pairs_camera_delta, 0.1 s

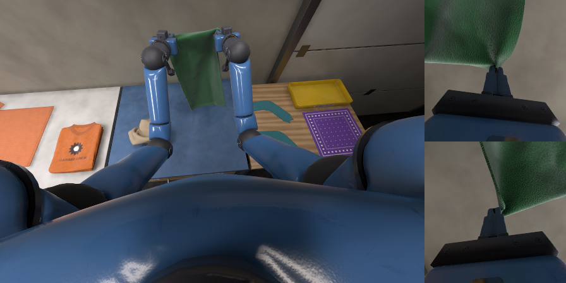R 32 -468 620, -26 -75 61, -96 25 -11, 4. L -178 -448 613, 7 -78 63, -100 -7 3, 5. Base. Head -6 67. Camera 1739, 0 -39 -92

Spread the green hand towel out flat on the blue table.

R: position x=+3 y=+0 z=+1 rotation rx=+0.0 ry=+0.1 rz=+0.3 grip=-4 | L: position x=+1 y=+0 z=+1 rotation rx=-0.1 ry=-0.4 rz=+0.0 grip=-2 | base forward=-8 left=-19 turn_left=+0.0
